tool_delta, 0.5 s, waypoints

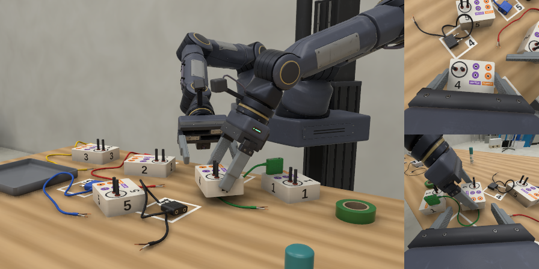R 17 206 803, 15 42 -89, -99 0 -17, 92. L 30 221 722, -49 87 -11, -22 0 98, 100. Camera 263, 0 20 98, 100 0 0

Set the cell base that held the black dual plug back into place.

R503488491501499500500 L519455491521500465488
